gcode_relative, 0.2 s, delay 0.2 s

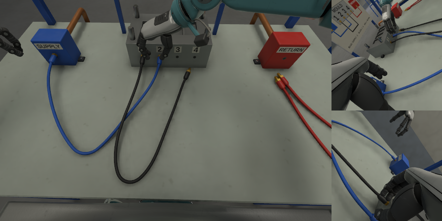R 559 42 97, 15 9 -98, 10 99 11, 27, tips 15 26 124, 24 68 125, 6 68 125. L 450 420 165, 0 0 -100, -65 76 0, 96, tips 15 12 123, 21 -104 125, 4 -107 125. Base. Head 1 59. Camera 168 1 419, 51 1 -86, 2 -100 0

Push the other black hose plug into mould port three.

T1 G91 G1 X0.6 Y-39.4 Z-9.3 A-2.8 B-3.4 C-5.2 S27.7
